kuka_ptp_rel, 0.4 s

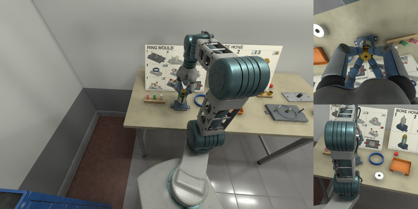R joints 39 -30 -7 113 0 73 -22, 476 -154 152, 0 0 -100, 98 20 0, 25, tips 0 -22 157, 22 0 156, 0 22 157, -22 0 157. Torso joints 485. Camera 14 141 653, 62 -18 -77, -28 -96 0

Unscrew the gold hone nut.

PTP_REL {A1 6.12, A2 -8.71, A3 2.16, A4 -2.29, A5 -0.33, A6 0.06, A7 -48.47}
GRIP(10.5)
